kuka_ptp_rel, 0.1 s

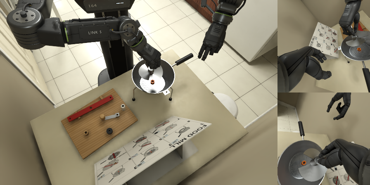R joints 95 8 -100 108 64 -53 50, 396 155 235, 0 -1 -100, 48 88 0, 2, tips 13 30 104, 20 44 105, 5 46 106, -8 35 48, -18 34 44. L joints 110 95 -100 123 96 -62 -4, 416 348 305, 0 0 -100, -85 53 0, 36, tips 12 -15 105, 20 -64 105, 5 -64 106, -8 -34 56, -18 -33 50. Torso joints 802. Base. Camera 849 50 857, -47 5 -88, 13 99 -1

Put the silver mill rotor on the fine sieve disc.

R: PTP_REL {A1 -0.06, A2 0.02, A3 -0.09, A4 0.09, A5 -0.16, A6 0.03, A7 0.12}
R: GRIP(0.0)
L: GRIP(36.5)
